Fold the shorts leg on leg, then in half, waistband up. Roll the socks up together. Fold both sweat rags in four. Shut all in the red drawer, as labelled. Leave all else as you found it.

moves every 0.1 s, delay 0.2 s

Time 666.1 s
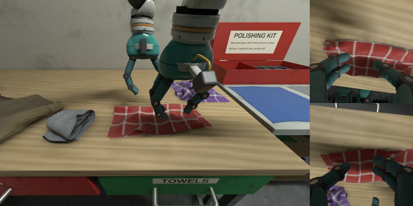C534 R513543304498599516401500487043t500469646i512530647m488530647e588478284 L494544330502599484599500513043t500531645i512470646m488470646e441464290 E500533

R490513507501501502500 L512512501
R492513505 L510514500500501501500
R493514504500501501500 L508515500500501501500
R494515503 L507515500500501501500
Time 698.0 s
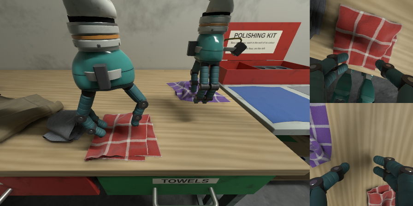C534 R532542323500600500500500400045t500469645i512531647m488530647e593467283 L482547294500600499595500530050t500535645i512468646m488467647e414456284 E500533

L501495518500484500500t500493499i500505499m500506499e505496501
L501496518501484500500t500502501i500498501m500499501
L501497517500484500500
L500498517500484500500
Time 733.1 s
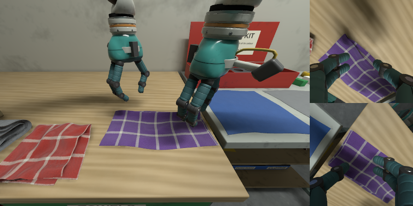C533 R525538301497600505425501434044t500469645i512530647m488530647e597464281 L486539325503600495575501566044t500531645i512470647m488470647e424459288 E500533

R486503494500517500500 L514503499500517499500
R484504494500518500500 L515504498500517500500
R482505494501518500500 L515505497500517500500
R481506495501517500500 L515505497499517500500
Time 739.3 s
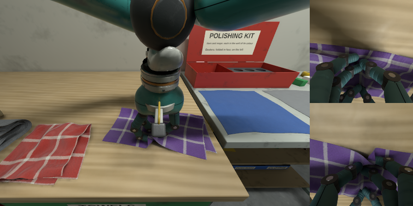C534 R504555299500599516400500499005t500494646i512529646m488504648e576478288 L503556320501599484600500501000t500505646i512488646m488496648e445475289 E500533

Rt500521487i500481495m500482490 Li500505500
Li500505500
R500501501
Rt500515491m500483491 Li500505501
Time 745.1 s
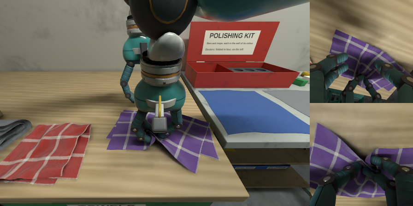C534 R502552296500599511400500501020t500484646i512527646m488515647e574476286 L492540321503599487597500525050t500534646i512467647m488467647e430463289 E500533

hold
hold
hold
Rm500501500
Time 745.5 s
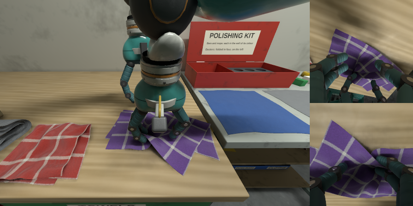C534 R502552296500599511400500501054t500464645i512536646m488535647e574476286 L492540321503599487597500525050t500534646i512467647m488467647e430463289 E500533

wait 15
R500497500499500500500 L498500499501497501500
R500494500 L495500497502493501500
R500491501 L492499495503490501500
R500490500499500500500 L491499494503488501500
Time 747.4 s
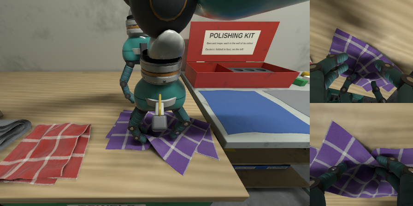C534 R502551296500600510400500501055t500464645i512536646m488535646e574476286 L492540320503599488596501528050t500534646i512467647m488467647e429463289 E500533

R500488500 L490498494503486501500
R501488501499500500500 L490498495503486502500
R501488501 L490498494503486502500
R501488500499500500500e501490500 L490499494503486502500
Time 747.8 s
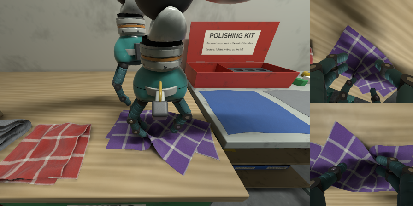C534 R502546296500600509400500501055t500464645i512536646m488535646e575474287 L488540318503600494589501546050t500534646i512467647m488467647e424461288 E500533

R500488500499500500500e500489500 L489499494503486501500
R500489500499500500500 L490499494503487501500
R500491500499500500500 L492500495502489501500
R500494500 L495500496502492501500
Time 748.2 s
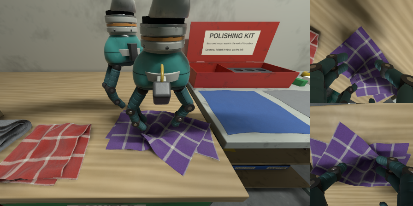C533 R504541298500600508400500500055t500464645i512536646m488535646e577469288 L485539317501600498577500564050t500534646i512467647m488467647e421457287 E500533

R500497501 L497499499501496501500
hold
hold
hold
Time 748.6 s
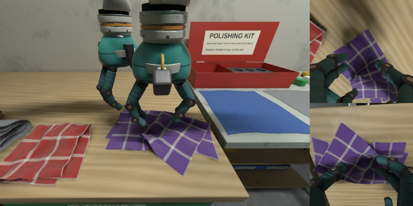C533 R504539298500600507400500500055t500464645i512536646m488535646e577468288 L483539316500600501570500571050t500534646i512467647m488467647e418456286 E500533

B496500500
B484499500
R500499498 B468499500
B455498500
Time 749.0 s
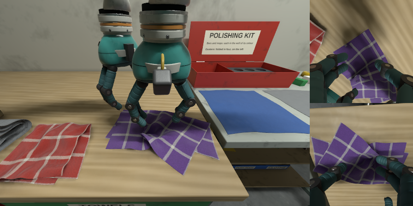C534 R504541295500600506400500499055t500464645i512536646m488535646e578469286 L483541313500600500570500572050t500534646i512467647m488467647e419457282 E500533

B449497500
B450497500
B458498500
L500502502 B472499500
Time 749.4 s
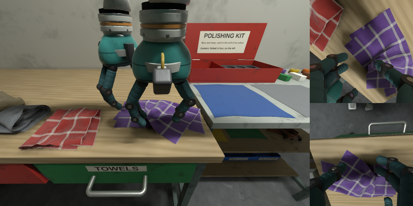C533 R503541292500600507400500501055t500464645i512536646m488535646e576471285 L482541310500600501571500570050t500534646i512467647m488467647e417459284 E500533

hold
hold
hold
hold
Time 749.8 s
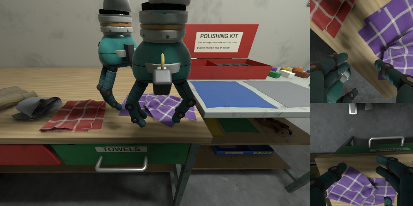C531 R503537300500600507400500499055t500464645i512536646m488535646e577467292 L482537317500600501570499572050t500534646i512467647m488467647e418455288 E500533

hold
hold
hold
hold
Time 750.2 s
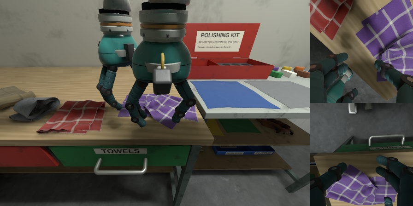C531 R503537299500600507400500499055t500464645i512536646m488535646e577467291 L482537316500600501570500572050t500534646i512467647m488467647e418455287 E500533

hold
hold
R501500500500497500500t500496500i500504500m500504500 L498500500500498500500t500504500i500496500m500496500
R502500502500493500500t500492500i500507500m500508500 L496500500500496500500t500510500i500490500m500490500
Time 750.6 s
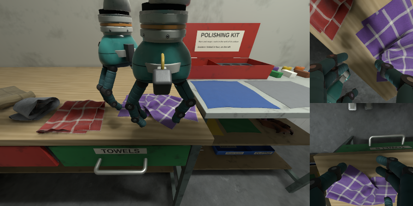C531 R503538299500600507400500499055t500464645i512536646m488535646e577467291 L482538317500600500570500572050t500534646i512467647m488467647e418455287 E500533

R502501503499489500500t500493500m500507500 L494501500500494500500
R503501503499486500500 L492501500499493500500
R503500502499484500500i500502500 L492501500499492500500
R503500502499484500500 L492501500500491500500
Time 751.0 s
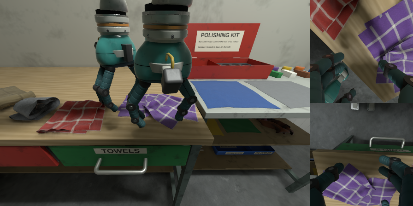C531 R504538300499600506401500486067t500457645i512541647m488542647e577467290 L480538317500600500565500576067t500543646i512459647m488459647e417454286 E500533

R504501503499484500500 L493501500500491500500
R504502503499484500500 L494501500499492500500
R504502503499484500500 L495502500499492500500
R504501503499484500500 L495502501500492501500
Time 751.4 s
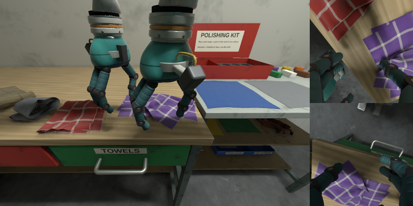C531 R506538301498600504407500463069t500456645i512542647m488543646e579467290 L477538317500600499554501584069t500544646i512457647m488457647e414454285 E500533

R504501503499484500500 L495502501500492501500
R504502503499484500500 L495502500500492500500
R504502503499485499500 L496503500499491500500
R503502503499485499500 L497503500499491500500
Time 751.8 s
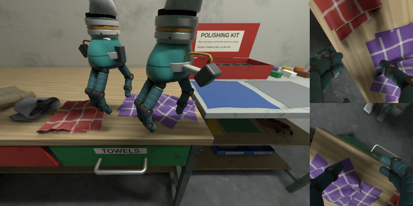C531 R507539302497600502419499441069t500456645i512542647m488543646e581467290 L475539317499600499544502590069t500544646i512457647m488457647e413455285 E500533

R503502503499484500500 L497503500500492500500
R504503502499484500500e502498499 L497503501500492500500
R504503502499484500500e502498500 L498503501500492500500
R504503503499484500500e502500500 L499504500500492500500
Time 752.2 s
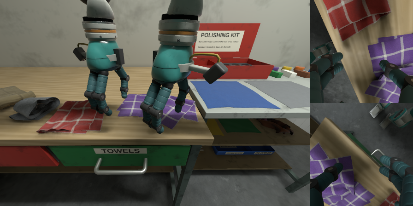C531 R509540303498600500435498424069t500456645i512542647m488543646e582468289 L473540317499600498532502595069t500544646i512457647m488457647e412455285 E500533

R504504503499484500500 L499505500499492500500
R504503503500484500500 L499503501499492500500
R504504502499485500500 L499504501500492500500
R505505502499485500500 L500506500500492500500
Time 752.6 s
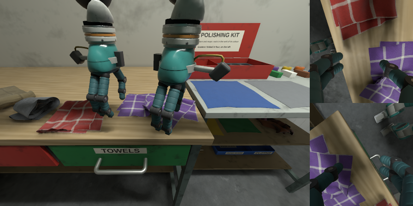C531 R511541304498600498456497410069t500456645i512542647m488543646e583467289 L473542317500600497520503598069t500544646i512457647m488457647e412456285 E500533

R505507502500484500500 L501508500500493500500
R504510502500484500500 L502510501500493500500
R504512502500484500500 L503512502500494500500
R504513503500485500500 L503512502500494500500
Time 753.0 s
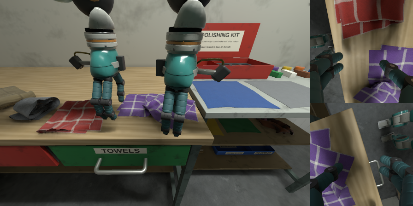C531 R513544305499600497478497402069t500456645i512542647m488543646e583469289 L473545317500600497508503600069t500544646i512457647m488457647e412458285 E500533

R504511502500488500500 L502511502500495500500
R503508501500491500500 L502508501500496500500
R501504500501495500500 L501504500
R500501500 L500501500
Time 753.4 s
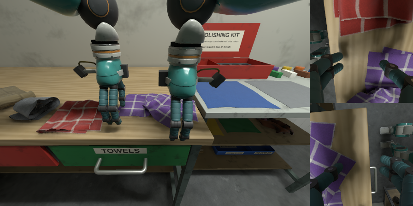C531 R514549306500600496498496400069t500456645i512542647m488543646e584472289 L474550318500600496500504600069t500544646i512457647m488457647e414461286 E500533

R500500500500500500500
hold
R500501500 L500501500
R499503500 L500503500
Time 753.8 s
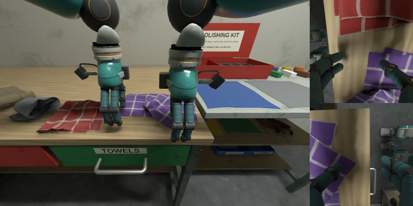C531 R515549306500600497501497400069t500456645i512542647m488543646e584472289 L474550318500600496499504600069t500544646i512457647m488457647e414461286 E500533

R499505500 L500505499
R499505501 L500506499
R498505501 L500506499
hold
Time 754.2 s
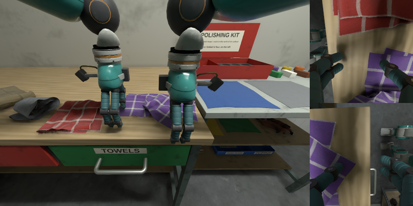C531 R514551306500600497501497400069t500456645i512542647m488543646e583473289 L474552318500600496499504600069t500544646i512457647m488457647e415462286 E500533

R500501500
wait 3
R500501500 L500501500
R500502500 L500502500
hold
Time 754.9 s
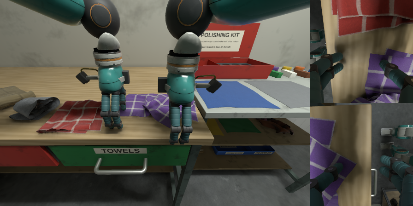C531 R514552307500600497501497400069t500456645i512542647m488543646e583474289 L474553318500600497499503600069t500544646i512457647m488457647e415463286 E500533

R500502500 L500502499
hold
R500502499 L500502500
hold
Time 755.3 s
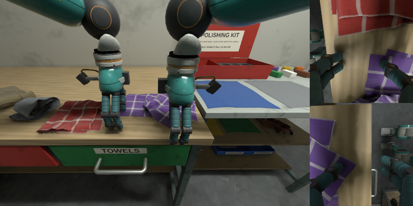C531 R514553307500600497501497400069t500456645i512542647m488543646e583474289 L474554317500600497499503600069t500544646i512457647m488457647e415463286 E500533

hold
hold
R501500500 L499501499
R503501499 L499501497
R505501498 L498501495
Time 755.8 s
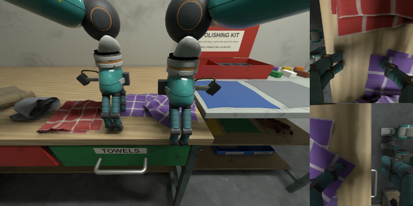C531 R514553306500600497501497400069t500456645i512542647m488543646e583475289 L474554318500600497499503600069t500544645i512457647m488457647e415464286 E500533

R508502496 L497501494
R510502496 L496501493
R510501495499500500500 L496501492
R510501496 L497501491
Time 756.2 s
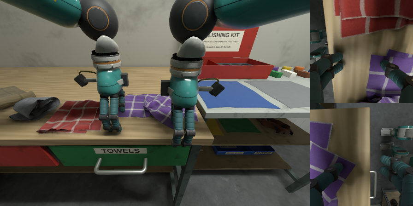C531 R516553306500600497501497400070t500456645i512542647m488543646e585474288 L473554316500600497499503600070t500545645i512457647m488457647e414463286 E500533

R510501496 L498501491
R510501497 L497501491
R510501497 L497501491t500498500
R510502497 L498501491
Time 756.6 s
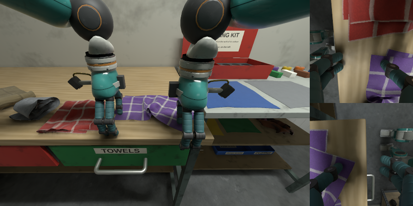C531 R520553304500600497501497400070t500455645i512542647m488543646e589474287 L472554312500600497499503600071t500545645i512457647m488457647e411463285 E500533

R511502497 L498501491
R511502497 L499501491
R511502498t500501501 L499501491t500498500
R510502498 L499501490
